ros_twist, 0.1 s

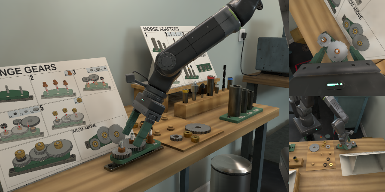R 615 156 55, 40 29 -87, 59 -80 0, 84. Camera 374 917 365, 25 -94 -23, -97 -26 0

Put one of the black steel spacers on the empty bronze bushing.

twist: {linear: {x: -0.011, y: -0.036, z: 0.109}, angular: {x: 0.00, y: 0.00, z: 0.22}}
gripper: {position: 0.084}
